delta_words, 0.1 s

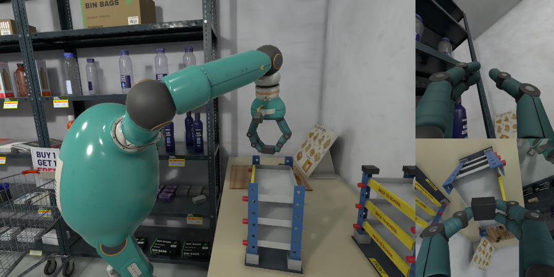R 168 165 637, 10 96 25, -88 -3 48, 29, tips 0 -25 145, 12 22 147, -12 22 146. L -267 219 1272, 56 -83 6, 48 27 -84, 13, tips 0 15 145, 12 -15 146, -12 -15 146. Base. Camera 539, -1 21 98, 100 3 0

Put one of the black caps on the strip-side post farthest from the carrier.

R left 24 down 29 away 21 ccw 10 close 15t500520493i500484495m500485495 L right 0t500499500i500500500m500500500 B500500500
